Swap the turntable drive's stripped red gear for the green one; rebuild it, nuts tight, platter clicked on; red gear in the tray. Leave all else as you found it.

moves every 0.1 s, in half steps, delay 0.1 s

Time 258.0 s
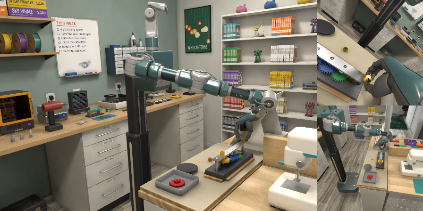C511 R600606551500600500429500571012t514535623i524564625m506559624r490540561l479540555e545538555

R492500501500590500500i498488496l500500498
R494500501500602498500t503518494i498488496m500494498r500501497l500500498e403516382
R494498501500608498500
R494498503500608500500t504518494l500501498
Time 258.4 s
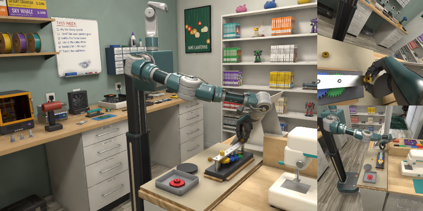C511 R599606550500600499487501599011t513534623i524563625m505558624r490540558l479540553e525540529

R496500503500606500500r499501498e404506430
R497500505500602500500
R497500505500596500500
R499500504500584498500r500502499l500501500e457474468
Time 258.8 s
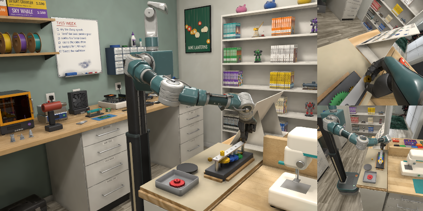C511 R599606550499600499558501581011t513535623i524563625m505558624r490541556l478541551e507540517

R499500506500572498500
R499500506500566500500e485462484
R499500506500564500500
R499502506500562500500
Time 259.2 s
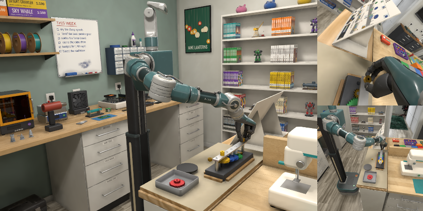C511 R599606550499600500591501541011t514534623i524562625m505557624r490543556l478542551e504532513

R501500506500562500500
R501500506498566500500t506519493
R501502506498580500500
R503500506498594498500e528538524
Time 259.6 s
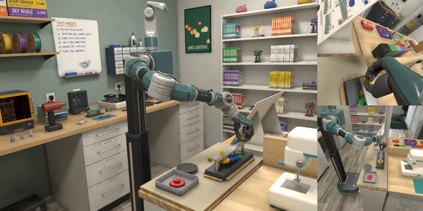C511 R598606550499600500600501494011t514534624i524562625m505557624r490543556l478542551e504537514

R503500506498602498500
R505500505498606500500
R505500503498606500500e567534556
R505500503496606501500m500497499
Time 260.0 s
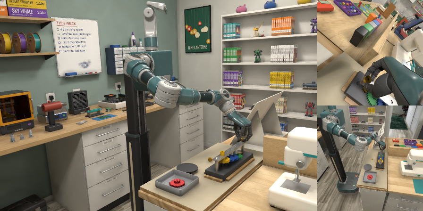C511 R598606551500600501569501428011t514533624i524561625m505556623r490543556l478542551e514545523

R505498503496608501500
R504498501498604500500t505516495i498492498m500498499e566528573
R504500501498582500500t502506498i499497499m500499499
R504498501498554502500t501499500i500501500m500500499e536500539
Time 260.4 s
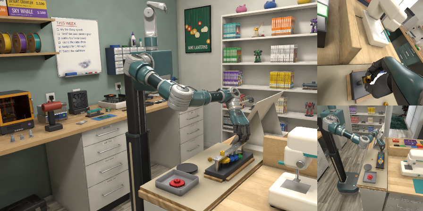C511 R598606551500600501502501400012t512533624i524561625m505557624r490543556l478542551e527551537

R502498502498528502500t502499500m500500499
R502498502498510500500t502499500i500502500m500501500
Rt502499500i500503500m500502500
R500498502500500500500t502496500i500506500m500506500r500499501l500500501
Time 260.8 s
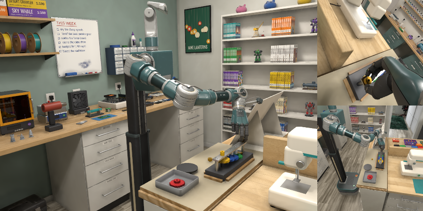C511 R599606551500600500483500401017t512529624i524563625m505559624r490543556l478542551e529550539

Rt503493500i500507501m501511501r500498504l501498503
Rm501512501l500499503
Rt501497500m501506501r500499506l501498505
R499494504500490500500r500499505l500499503
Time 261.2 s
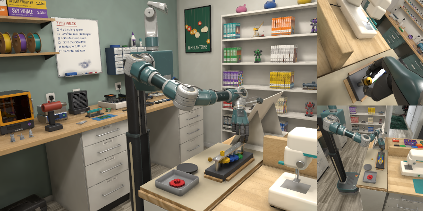C511 R599606551500600500483500401033t515523624i524570625m506571625r490541559l478540554e529550539

R499488504500476500500r500500504
R500488502500448500500r500500502l500500502e476478461
R500494500502418500500r500500502e458470442
R498498500502400500500
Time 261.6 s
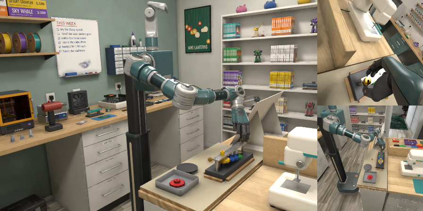C511 R599604551500600500511500401033t515523624i524570626m506571625r490541564l478539557e524546531

R498500500502396500500l501500501
R498500502500394500500r500500501l501500501e434468439
R501498504502394500500
R501498504502394500500l500500501e442462454
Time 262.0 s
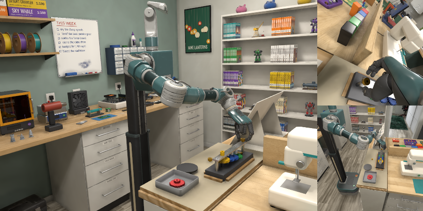C511 R599604550499600500577501437033t515523624i524570626m506571625r490540566l479539559e510540519

R501500504502394498500e454454463
R500498502502404498500e474446474
R500498500502424500500
R500498502502436500500
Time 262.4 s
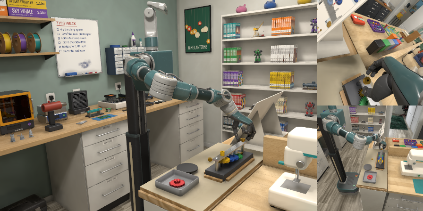C511 R599604551499600499600501504033t515523624i524570626m506571625r490540566l479539560e504530513

R501498504502440500500
R502496502502440500500
R502498502502440498500
R501498504502440498500e502552512
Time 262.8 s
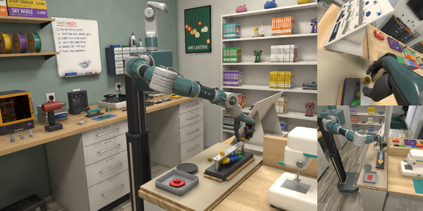C511 R599604550499600500589501546033t515523624i524570626m506571625r490540566l479539560e506529513

R499500506502434500500e510574523
R497500505500420500500
R499500504500408500500
R501498504500400498500
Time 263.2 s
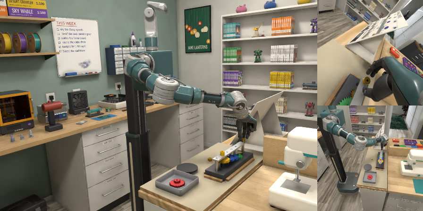C511 R599604550500600500553500585033t515523624i524570626m506571625r490540566l479539560e512540520

R501500504500396500500
R499498504500394500500
R499496504500392500500
R498498502500392500500
